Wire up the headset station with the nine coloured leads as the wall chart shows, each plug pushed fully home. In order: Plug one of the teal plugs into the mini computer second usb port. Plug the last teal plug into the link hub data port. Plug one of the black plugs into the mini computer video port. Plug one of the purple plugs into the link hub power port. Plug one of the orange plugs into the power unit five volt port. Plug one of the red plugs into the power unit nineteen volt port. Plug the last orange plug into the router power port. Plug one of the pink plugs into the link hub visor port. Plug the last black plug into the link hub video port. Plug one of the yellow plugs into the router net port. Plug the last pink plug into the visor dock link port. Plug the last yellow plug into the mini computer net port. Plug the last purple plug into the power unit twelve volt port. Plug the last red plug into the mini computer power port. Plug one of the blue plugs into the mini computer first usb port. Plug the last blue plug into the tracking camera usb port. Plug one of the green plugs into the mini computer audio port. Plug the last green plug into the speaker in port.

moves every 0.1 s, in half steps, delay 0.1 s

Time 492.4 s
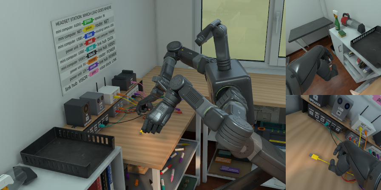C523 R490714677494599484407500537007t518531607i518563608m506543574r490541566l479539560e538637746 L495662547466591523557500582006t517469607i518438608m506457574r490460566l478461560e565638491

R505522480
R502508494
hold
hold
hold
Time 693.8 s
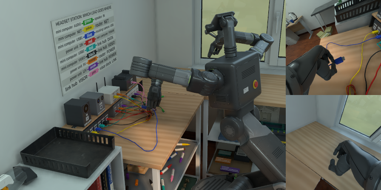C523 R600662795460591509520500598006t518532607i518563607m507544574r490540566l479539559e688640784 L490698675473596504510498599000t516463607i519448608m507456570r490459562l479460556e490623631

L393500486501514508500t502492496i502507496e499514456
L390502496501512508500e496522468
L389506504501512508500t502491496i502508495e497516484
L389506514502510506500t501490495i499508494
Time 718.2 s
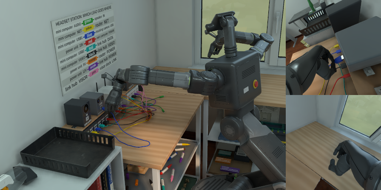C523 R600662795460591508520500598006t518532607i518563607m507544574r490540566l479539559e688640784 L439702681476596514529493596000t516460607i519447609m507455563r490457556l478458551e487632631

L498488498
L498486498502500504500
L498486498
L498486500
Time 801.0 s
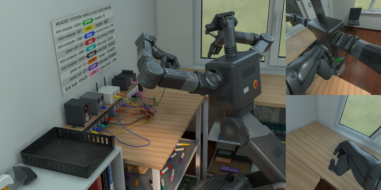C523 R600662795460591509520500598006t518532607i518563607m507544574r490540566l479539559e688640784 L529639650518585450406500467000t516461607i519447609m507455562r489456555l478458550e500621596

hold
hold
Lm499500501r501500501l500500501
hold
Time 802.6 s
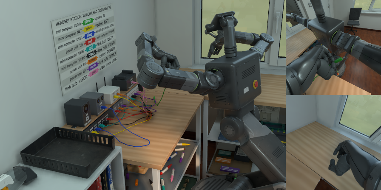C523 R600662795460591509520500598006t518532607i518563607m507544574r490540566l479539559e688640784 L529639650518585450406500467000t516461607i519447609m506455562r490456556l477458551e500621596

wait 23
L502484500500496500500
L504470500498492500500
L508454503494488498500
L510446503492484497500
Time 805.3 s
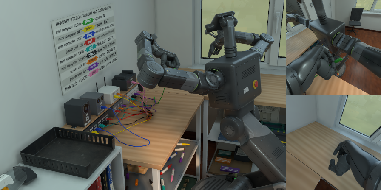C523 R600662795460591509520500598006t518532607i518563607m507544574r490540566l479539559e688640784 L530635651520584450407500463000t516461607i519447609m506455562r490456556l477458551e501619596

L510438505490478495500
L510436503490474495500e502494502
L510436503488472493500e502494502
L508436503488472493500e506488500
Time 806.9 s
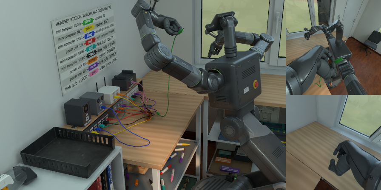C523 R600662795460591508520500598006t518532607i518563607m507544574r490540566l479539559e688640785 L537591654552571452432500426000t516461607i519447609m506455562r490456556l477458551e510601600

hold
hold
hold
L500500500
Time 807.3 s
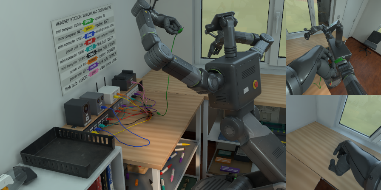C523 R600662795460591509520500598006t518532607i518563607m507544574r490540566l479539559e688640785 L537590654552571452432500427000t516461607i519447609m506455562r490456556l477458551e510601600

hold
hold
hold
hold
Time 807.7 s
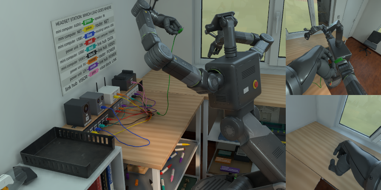C523 R600662795460591509520500598006t518532607i518563607m507544574r490540566l479539559e688640785 L537590654552571452432500427000t516461607i519447609m506455562r490456556l477458551e510601600

hold
hold
hold
hold
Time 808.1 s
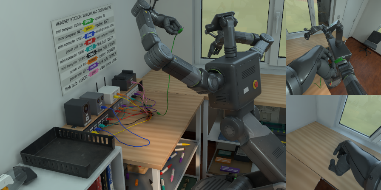C523 R600662795460591509520500598006t518532607i518563607m507544574r490540566l479539559e688640785 L537590654552571452432500427000t516461607i519447609m506455562r490456556l477458551e510601600

hold
hold
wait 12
L500498498
R500486498e498498502 L504488496e504490494
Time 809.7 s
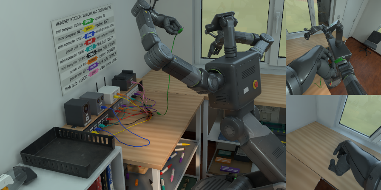C523 R600662795460591509520500598006t518532607i518563607m507544574r490540566l479539559e688640785 L537590654552571452432500427000t516461607i519447609m506455562r490456556l477458551e510601600

R502468498e498488502 L507472492e507472492
R502452496502500502500e496478502 L507454492e506456494
R502444498e494472502 L502446496e504450500
R500444498500500500500e490472503 L500444500e502450506
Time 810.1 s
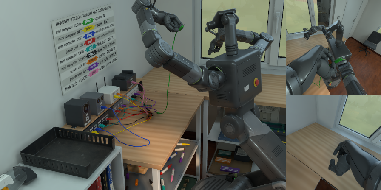C523 R600657795460591509520499598006t518532607i518563607m507544574r490540566l479539559e687638785 L538586653552571452432500427000t516461607i519447609m506455562r490456556l477458551e511597599

R498452502e488474503 L496450504e500454506
R496468502e492476501 L494464506e498460500
Re494490500 L494482506e498474498
R498498502
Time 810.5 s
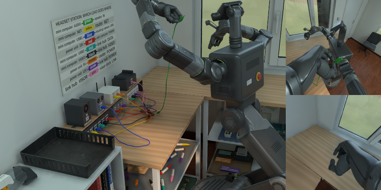C523 R600647795460591509520499598006t518532607i518563607m507544574r490540566l479539559e685632785 L538575653552571452432500426000t516461607i519447609m506455562r490456556l477458551e511586599

hold
R500498502500500500500
R500496500
hold
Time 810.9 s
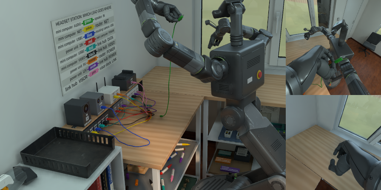C523 R600648795460591509520499598006t518532607i518563607m507544574r490540566l479539559e685633785 L538576654552571452432500427000t516461607i519447609m506455562r490456556l477458551e511586599

hold
hold
hold
hold
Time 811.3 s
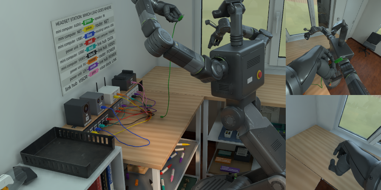C523 R600647795460591509520499598006t518532607i518563607m507544574r490540566l479539559e685633785 L538575654552571452432500427000t516461607i519447609m506455562r490456556l477458551e511586599

hold
hold
hold
hold
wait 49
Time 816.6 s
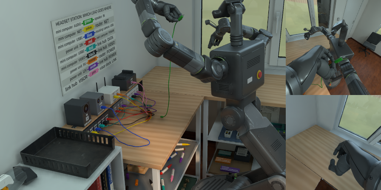C523 R600647795460591509520499598006t518532607i518563607m507544574r490540566l479539559e685633785 L538575654552571452432500427000t516461607i519447609m506455562r490456556l477458551e511586599

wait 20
L498504500
L494522500502504502500
L490546499504508504500
L484570501508514507500
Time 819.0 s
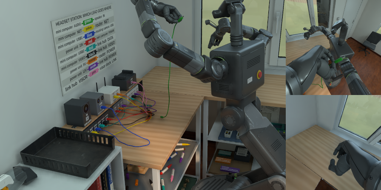C523 R600647795460591509520499598006t518532607i518563607m507544574r490540566l479539559e685633785 L537580654550572452430500428000t516461607i519447609m506455562r490456556l477458551e510588599

L480586501509518509500
L478598500511522509500
L478604498511524509500t504481487i504519486l501500500
L476606498513526509500t505478484i505521483e485536491
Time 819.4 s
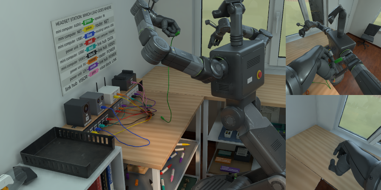C523 R600647795460591509520499598006t518532607i518563607m507544574r490540566l479539559e685633785 L532599653539578451421500439000t516461607i519447609m506455562r490456556l478458551e506596597

L476604496513528509500t505475481i506523480e486534493
L474606494512528507500t506473479i507525477e486534497
L473606492510530507500t506471476i507527474
L471604490510532505500t507470474i508528472
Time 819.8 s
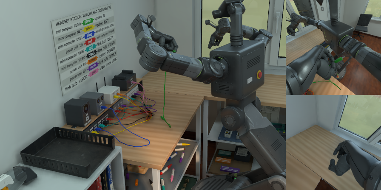C523 R600647795460591509520499598006t518532607i518563607m507544574r490540566l479539559e685633785 L527620652525583451411500455000t516461607i519447609m506455562r490456556l478458551e503603596

L471602488510534505500
L469600486510538505500
L469596482510540507500
L469590482508540507500e492520503
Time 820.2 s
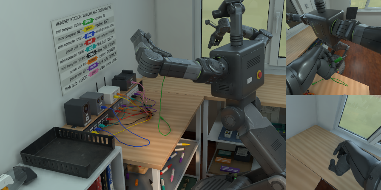C523 R600647795460591509520499598006t518532607i518563607m507544574r490540566l479539559e685633785 L520641649510587451402499479000t516460607i519447609m506455562r490456556l478458551e500610596

L469586480506540506500
L469578480506540504500
L467576480508540505500
L467570482508540505500
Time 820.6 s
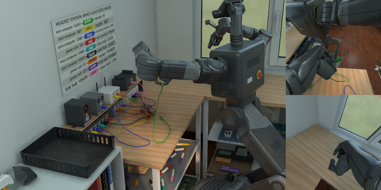C523 R600647795460591509520499598006t518532607i518563607m507544574r490540566l479539559e685633785 L514656646496588454400497503000t516460607i519447609m506454562r490456556l478458551e499613597

L467568482508540507500
L467564482506540504500
L465562481506540504500
L463558483506540502500e498512500
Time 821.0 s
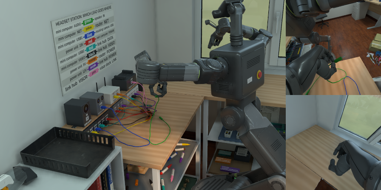C523 R600647795460591509520499598006t518532607i518563607m507544574r490540566l479539559e685633785 L506671642480590462406493533000t516460607i519447609m506454562r490456556l478458551e498619597

L463554485506540502500
L461550485506542502500
L461548485506542502500
L461544487506540502500
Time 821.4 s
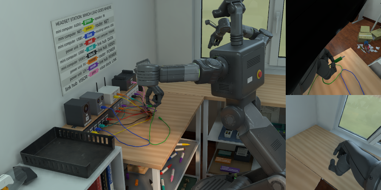C523 R600647795460591509520499598006t518532607i518563607m507544574r490540566l479539559e685632785 L498682639469591473419490557000t516460607i519447609m506455562r490456556l478458551e498621596

L459542489506540502500
L459538491504540500500
L457536489504540500500
L455534489504540500500
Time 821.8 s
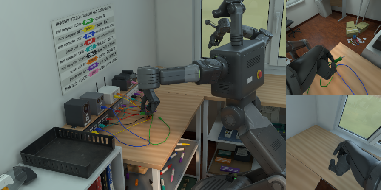C523 R600647795460591509520499598006t518532607i518563607m507544574r490540566l479539559e685632785 L489690638463592485437487577000t516460607i519447609m506455562r490456556l478458551e498624594

L451534486506542502500
L449532486506542502500
L449532484506540502500
L447530484504540502500
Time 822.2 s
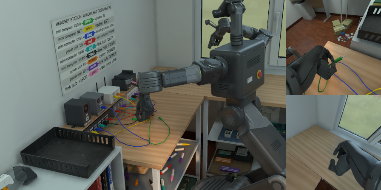C523 R600647795460591509520499598006t518532607i518563607m507544574r490540566l479539559e685632785 L479697635460591499461484591000t516460607i519447609m506455562r490456556l478458551e501627589

L445530482504542502500
L445528482504542502500
L447528482506540502500
L447528484506540502500e527522464
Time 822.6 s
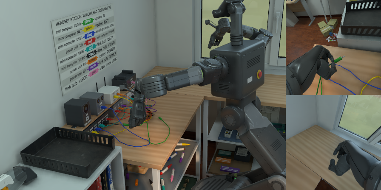C523 R600647795460591509520499598006t518532607i518563607m507544574r490540566l479539559e685632785 L468703632460591513488480597000t516460607i519447609m506454562r490456556l478458551e505630582

L443528486506540500500
L434532491506540500500
L426534496506540502500
L417544504506536500500
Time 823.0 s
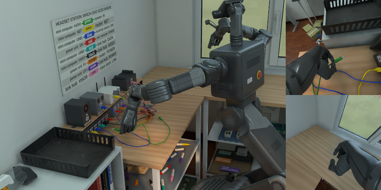C523 R600647795460591509520499598006t518532607i518563607m507544574r490540566l479539559e685633785 L456710631465590527515477596000t516460607i519447609m506454562r490456556l478458551e508633578

L409548513506530500500
L406550527504524500500
L409548537504518500500e455508569
L417544542502512500500e459514571
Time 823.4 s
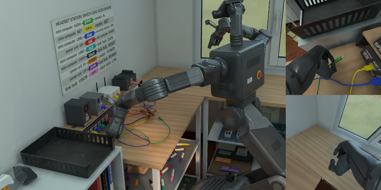C523 R600647795460591509520499598006t518532607i518563607m507544574r490540566l479539559e685633785 L438719635471589536532474591000t516460607i519447609m506454562r490456556l478458551e502633587

L429538539502508500500e463516571
L447530532
L462520523502502500500
L479510514
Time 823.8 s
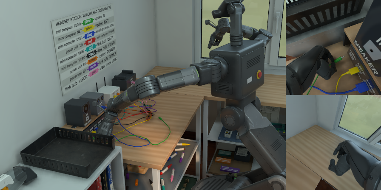C523 R600647795460591509520499598006t518532607i518563607m507544574r490540566l479539559e685632785 L427726640473589537536473589000t516460607i519447609m506454562r490456556l478458551e497635597

Lt506474478i507527476r499500499
Lt505477482i506524480m500500498r499499498l500500499
Lt504481486i505521484l500499498
Lt503485490i504517488l500500499
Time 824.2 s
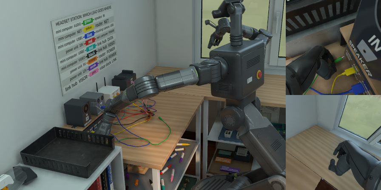C523 R600647795460591509520499598006t518532607i518563607m507544574r490540566l479539559e685632785 L425727642473589538536473589000t516460607i519447609m506454562r490456555l478458550e495636600

Lm500500501
Lr500500501l500501501
hold
hold
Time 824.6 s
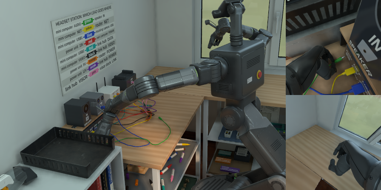C523 R600647795460591509520499598006t518532607i518563607m507544574r490540566l479539559e685632785 L425727642473588538536473589000t516461607i519447609m506455562r490456555l477458550e495636600

hold
hold
hold
hold
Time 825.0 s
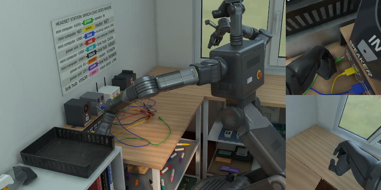C523 R600647795460591509520499598006t518532607i518563607m507544574r490540566l479539559e685632785 L425727642473588538536473589000t516461607i519447610m506455562r490456555l477458550e495636600

hold
hold
hold
hold
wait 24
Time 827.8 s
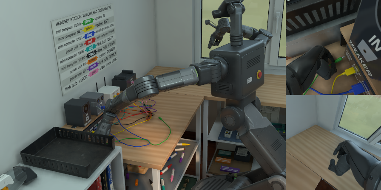C523 R600647795460591509520499598006t518532607i518563607m507544574r490540566l479539559e685632785 L425727642473588538536473589000t517461607i519447610m506455562r490456555l477458550e495636600

hold
hold
hold
hold
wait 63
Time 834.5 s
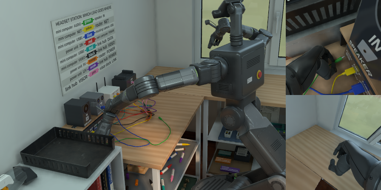C523 R600647795460591509520499598006t518532607i518563607m507544574r490540566l479539559e685632785 L425727642473588538536473589000t517461608i519447610m506455562r490456555l477458550e495636600

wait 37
L500492502500508500500
L498490502500514500500
L498490502500514500500
L498494502500510500500
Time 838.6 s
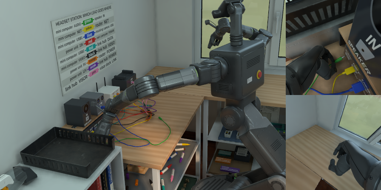C523 R600647795460591509520499598006t518532607i518563607m507544574r490540566l479539559e685632785 L425726642475589539541473587000t517461608i519447610m506455562r490456555l477458550e496636599

hold
L498496502
hold
hold
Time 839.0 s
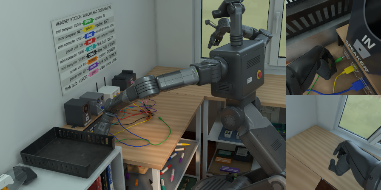C523 R600647795460591509520499598006t518532607i518563607m507544574r490540566l479539559e685632785 L424725642477589540544473586000t517461608i519447610m506455562r490456555l477458550e496636599

hold
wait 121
L500500502
hold
L498498502
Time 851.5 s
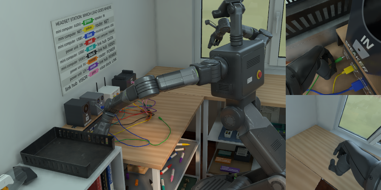C523 R600647795460591509520499598006t518532607i518563607m507544574r490540566l479539559e685632785 L424726643477589540544473586000t517461608i519447610m506455562r490456555l477458550e496636599

L498496502
hold
L500496502
L500496502
hold
L500496502
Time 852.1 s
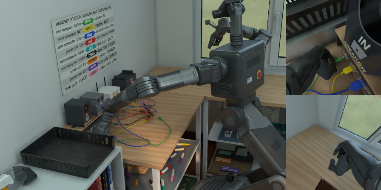C523 R600647795460591509520499598006t518532607i518563607m507544574r490540566l479539559e685632785 L424725643477589540544473586000t517461608i519447610m506455562r490456555l477458550e496636600

hold
hold
L500498500
hold
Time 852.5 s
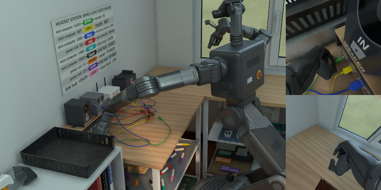C523 R600647795460591509520499598006t518532607i518563607m507544574r490540566l479539559e685632785 L423725643477589540543473586000t517461608i519447610m506454562r490456555l477458550e496636600

hold
hold
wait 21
L500498500
L500500500
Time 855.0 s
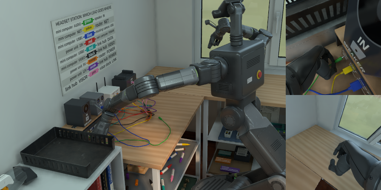C523 R600647795460591509520499598006t518532607i518563607m507544574r490540566l479539559e685632785 L423725643477589540543473586000t517461608i519447610m506454562r490456555l477458550e496636600

L500498500
L498494500500502500500
L498490500
L496486500t503482488i504518486r500501500l501500501
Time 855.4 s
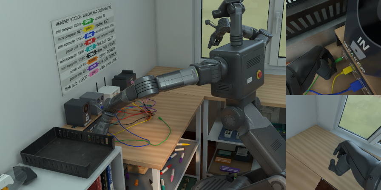C523 R600647795460591509520499598006t518532607i518563607m507544574r490540566l479539559e685632785 L423725643477589540544473585000t517461608i519447610m506454562r490456555l477458550e496636600

L496484502502502502500t504479485i505521483
L494482502t505477482i506523480
L494482502502504502500t505474480i506525477
L494482504t506472477i508527474
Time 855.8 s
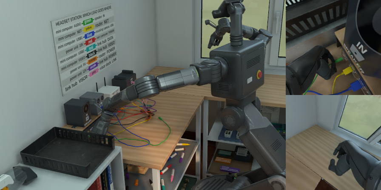C523 R600647795460591509520499598006t518532607i518563607m507544574r490540566l479539559e685632785 L423723642478589541546472585000t517461607i519447610m506454562r490457556l478458551e496635598

Lt506470474i508529471
Li508529470
hold
hold
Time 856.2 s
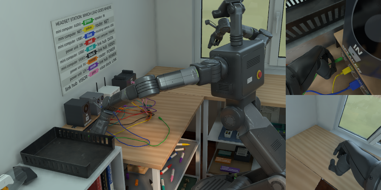C523 R600647795460591509520499598006t518532607i518563607m507544574r490540566l479539559e685632785 L423722643478588541546472584000t517459607i518445610m506454562r490457556l478458551e496635598

hold
hold
L496494504504502506500
L494494506505504510500
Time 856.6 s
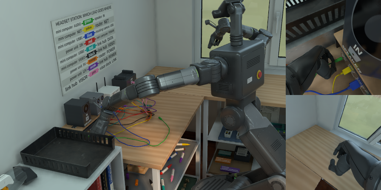C523 R600647795460591509520499598006t518532607i518563607m507544574r490540566l479539559e685632785 L422722643477588542547472584000t517458607i518444610m506454562r490457556l478458551e496635598

L489494507507504513500
L485494509507504513500
L483492511507504511500
L481492513505502508500
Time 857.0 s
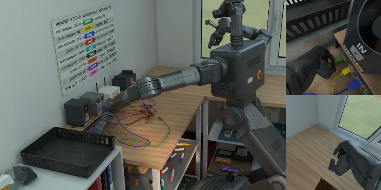C523 R600647795460591509520499598006t518532607i518563607m507544574r490540566l479539559e685632785 L422722643473585545550473582000t516458606i518443611m506454562r490457556l478458551e497635596

L481492515506502506500
L479492514504502506500
hold
L479492514
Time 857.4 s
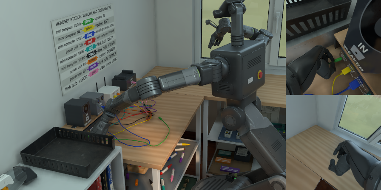C523 R601647795460591509520499598006t518532607i518563607m507544574r490540566l479539559e685632785 L422722643471584546551473582000t515457606i518443610m506454562r490457556l478458551e497636596

hold
hold
L479492514504502504500
hold
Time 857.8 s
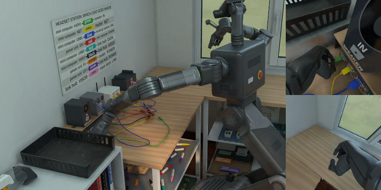C523 R601647795460591509520499598006t518532607i518563607m507544574r490540566l479539559e685633785 L422722643471584546551473582000t516457606i518443610m506454562r490457556l478458551e497636596

hold
hold
hold
L483492513502502500500
L487490515500502500500
